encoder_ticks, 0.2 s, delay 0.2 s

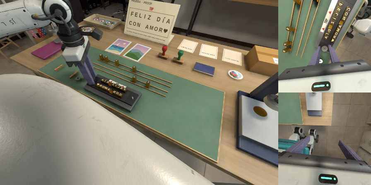R joints 169 70 -124 117 -48 116 -131, 270 -336 1039, 0 0 -100, 0 -100 0, 128. L joints 83 97 -76 128 -85 95 161, 298 414 812, 0 0 -100, -77 -63 0, 34. Torso joints 212. Base. Head 35 53. Camera 131 43 1172, 49 35 -80, 58 -82 0
3970,2839,638,3374,1500,3364,556,128,2987,3153,1188,3505,1079,3127,3875,34,212,0,0,2048,2447,2651

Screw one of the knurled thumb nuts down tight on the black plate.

3970,2839,638,3374,1499,3364,556,128,2983,3153,1192,3503,1083,3128,3939,0,212,0,0,2048,2447,2650
